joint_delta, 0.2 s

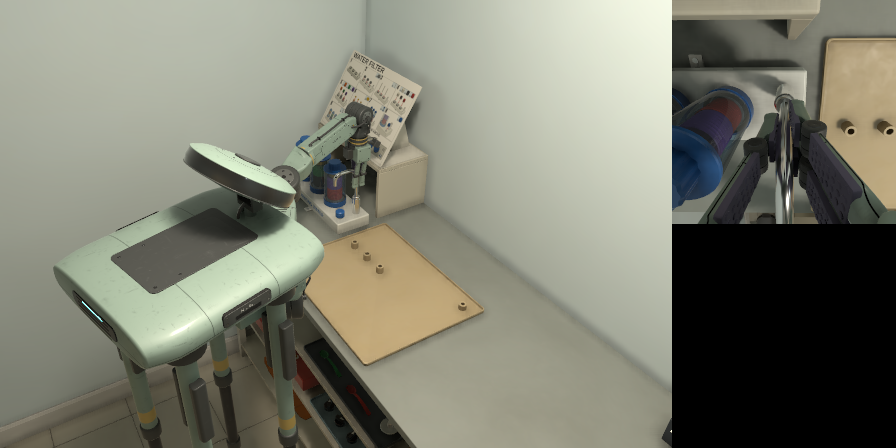R joints -52 112 88 50 -106 -105 -165, 805 269 173, 0 1 -100, -27 -96 -1, 9. Torso joints 608. Base. Camera -529 -934 1243, 59 57 -57, 70 -72 0

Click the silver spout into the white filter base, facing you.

R507499499484498496506518 B500500500
